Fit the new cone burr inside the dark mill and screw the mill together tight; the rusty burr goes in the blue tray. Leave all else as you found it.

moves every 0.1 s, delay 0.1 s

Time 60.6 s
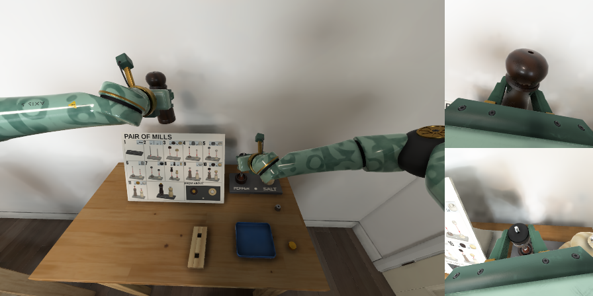C540 R519607363479558579597500526039e591543296 L450545370501526597600500499045e384530284

R499459500
R497470498
R495483495500498500500
R491498491500496500500
R486511486500493501500
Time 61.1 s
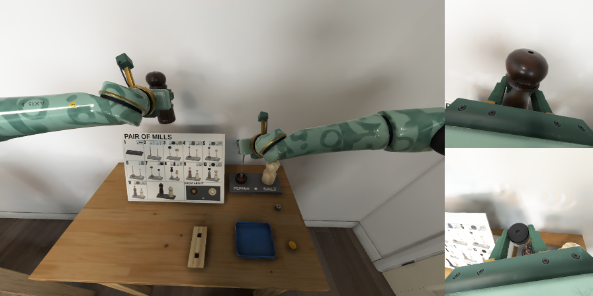C540 R518590362478558579596500527039e593531295 L450545370501526597600500499045e384530284

R478524477500489501500
R471533470501485500500
R467538466501483500500
R466540464500483500500
R466541463500482500500
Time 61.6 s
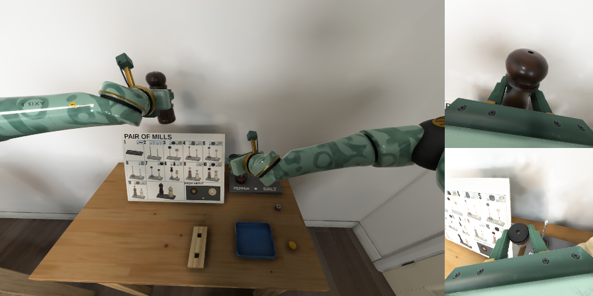C540 R506603350462557573588500547039e591541297 L450545370501526596600500499045e384530284

R465541464500481500500
R465541464500482500500
R466540465500483500500
R467538469500484500500
R470537473499486500500
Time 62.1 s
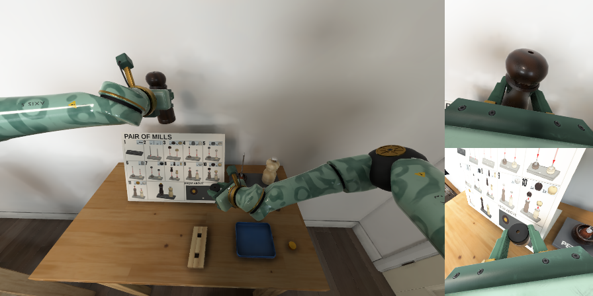C540 R487625332441557557569499572038e582558298 L450545370501526596600500499045e384530284

R479536481500491500500
R489533490500495500500
R496525496
R500517499
R500509499
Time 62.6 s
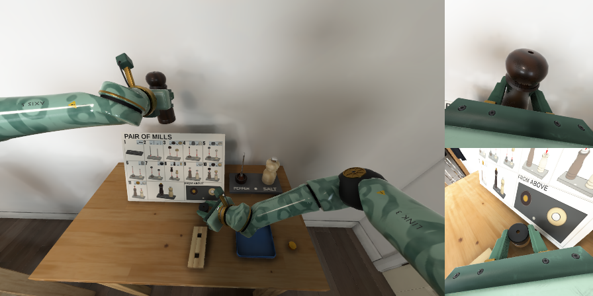C540 R477643324433558547557500582038e574572296 L450545370501526596600500499045e384530284

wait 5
R501500500
hold
R501500500
hold
hold
R501500500500500500522
hold
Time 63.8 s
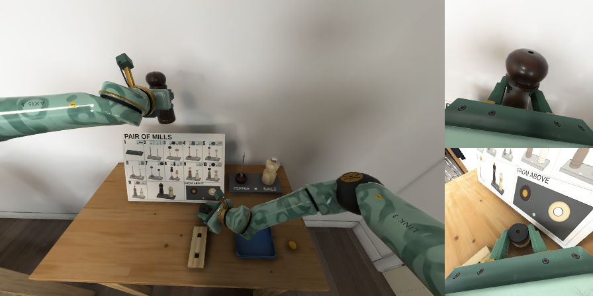C540 R477645324433558547558500582039e574574295 L450545370501526597600500499045e384530284

hold
hold
R505496495
R514492489
R522489485e522491497
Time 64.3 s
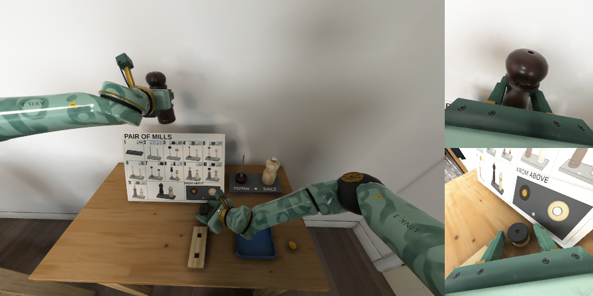C540 R478645323433558547557500582061e575574295 L450545370501526596600500499045e385530284

R523488485e524490496
R522488493500503500500e522492495
R521491505500507500500e517495495
R524492519500512501500e515496495
R531492531500518501500
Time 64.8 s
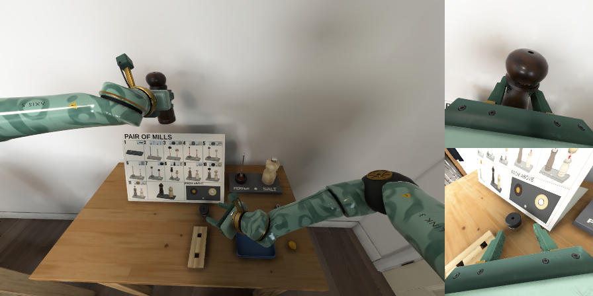C540 R490640319436558550561500579061e586570293 L450545370501526597600500499045e384530284

R537490540500522500500
R541489544500524499500
R542489545501524499500
R542489544501524500500
R537490538500522500500
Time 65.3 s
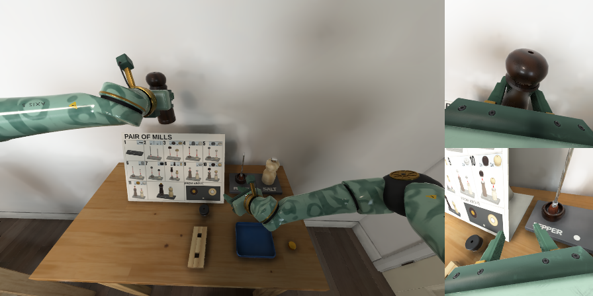C540 R509635340459558571587500550061e594567290 L450545370501526596600500499045e384530284

R528492529500518500500
R518494519501511500500
R508497508501505500500
hold
hold
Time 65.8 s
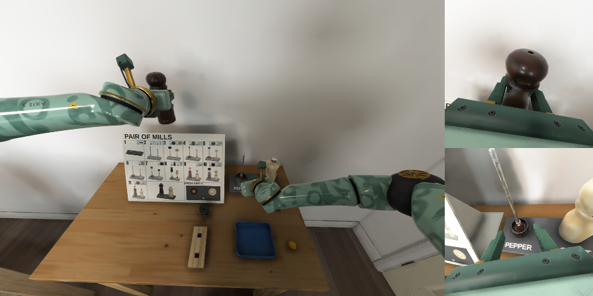C540 R522632353479557579597501526061e595566290 L450545370501526596600500499045e384530284

hold
hold
hold
R499499499
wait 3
R497502508500500500470
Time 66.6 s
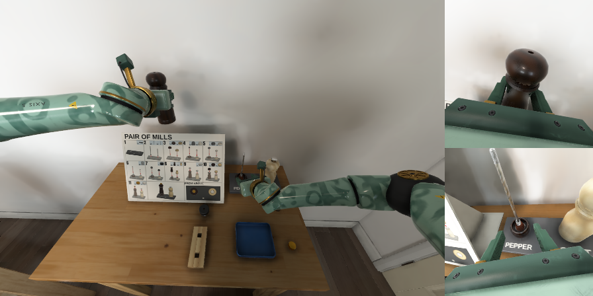C540 R522632353479557579597500525061e595567290 L450545370501526596600500499045e384530284

R495505516
R495505518
R496504515
R497504513
R497504512e490498506
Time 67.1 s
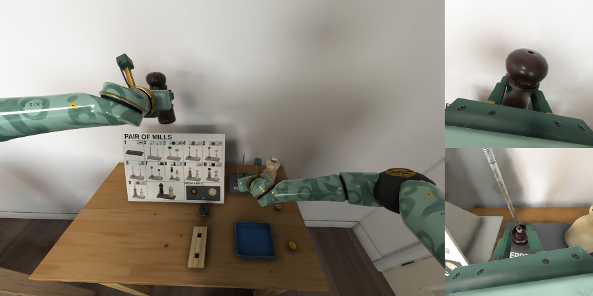C540 R520634360479557579597500525031e590567292 L450545370501526596600500499045e385530284

R498502507
hold
hold
hold
hold
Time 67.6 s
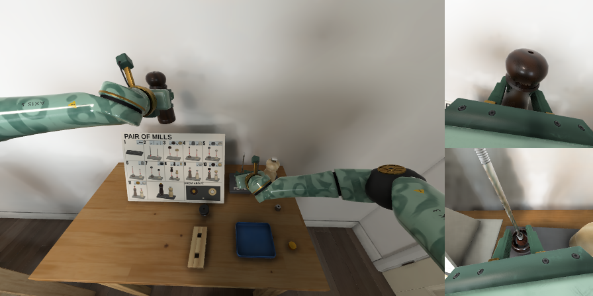C540 R519635363479557579597500525031e587567294 L450545370501526597600500499045e384530284

hold
R500500500500500499478
hold
R500499499500500500500
R500499499
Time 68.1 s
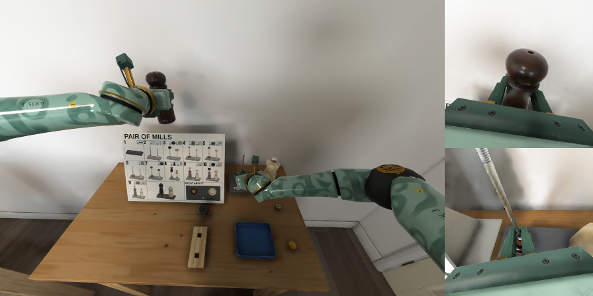C540 R519635363479557579597500525011e587566294 L450545370501526597600500499045e384530284

R500492500
R500479500500500500497
R500466500500500500505
R500459500
R500457500
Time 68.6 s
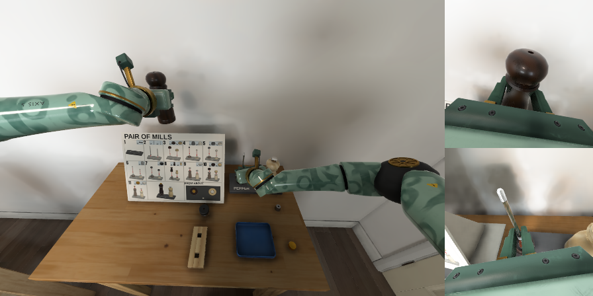C540 R519625363479557579597500525011e589562294 L450545370501526597600500499045e384530284

R500457500
R500457500
R500456500
R500457500
R500459500e503471499
